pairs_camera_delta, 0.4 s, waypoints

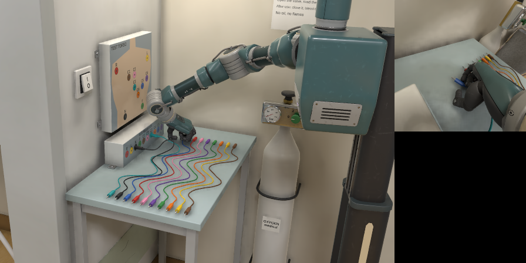R -64 33 1747, -10 76 65, 98 -4 19, 14, tips 17 27 106, 17 67 108, 6 44 74, -10 40 66, -21 39 60. Base. Camera 656, 4 -93 -36

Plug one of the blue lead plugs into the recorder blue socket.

position x=+0 y=+5 z=+1 grip=+1 thumb thumb_x=+0 thumb_y=+0 thumb_z=-1 index index_x=+0 index_y=+0 index_z=+0 middle middle_x=-1 middle_y=+0 middle_z=+0 little little_x=+0 little_y=+0 little_z=+0 | base forward=+0 left=+0 turn_left=+0.0
